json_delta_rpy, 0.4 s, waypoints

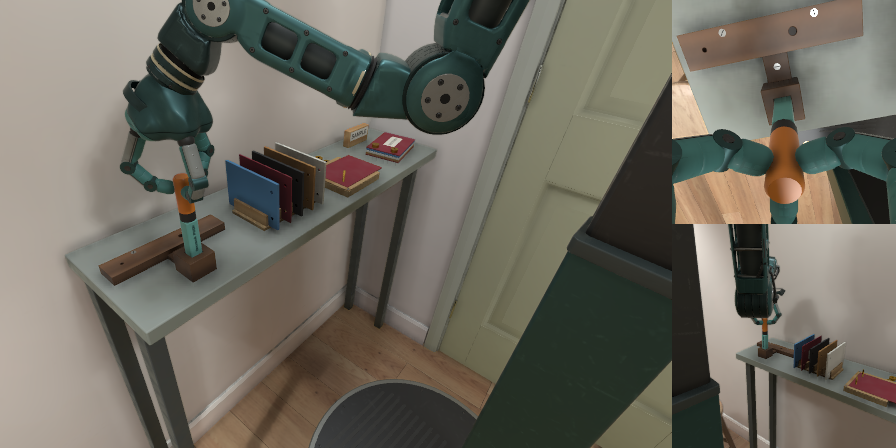R 364 288 141, 0 0 -100, -54 -84 0, 18, tips 0 -17 134, 15 9 136, -15 9 135. Base. Camera -99 470 412, 56 -61 -55, -70 -71 8

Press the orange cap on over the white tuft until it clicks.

{"arm": {"position": {"x": -0.2, "y": -0.6, "z": 4.2}, "grip": 0.02, "thumb": {"thumb_x": 0.0, "thumb_y": 16.1, "thumb_z": -11.2}, "index": {"index_x": -24.0, "index_y": -14.0, "index_z": -22.2}, "middle": {"middle_x": 22.2, "middle_y": -15.1, "middle_z": -20.6}}}
